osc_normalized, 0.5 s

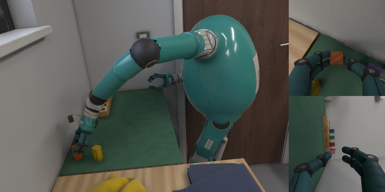R 367 -29 888, 75 66 2, -1 -1 100, 23, tips 0 -20 146, 12 19 147, -12 20 147. L 439 619 855, 36 42 -84, 76 -65 0, 24, tips 0 20 145, 12 -21 146, -12 -20 147. Base. Camera -184 1209 1415, 40 -82 -41, -91 -40 -10

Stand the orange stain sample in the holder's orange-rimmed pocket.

[0.000, 0.000, 0.000, 0.000, 0.000, 0.000, 0.64, 0.000, 0.000, 0.000, 0.000, 0.000, 0.000, 0.000, 0.000, 0.000, 0.000, 0.000, 0.056, 0.000, 0.000, 0.000, 0.87, 0.000, -0.022, -0.007, 0.000, 0.024, -0.006, 0.000, 0.022, -0.008, 0.000, 0.000, 0.000]
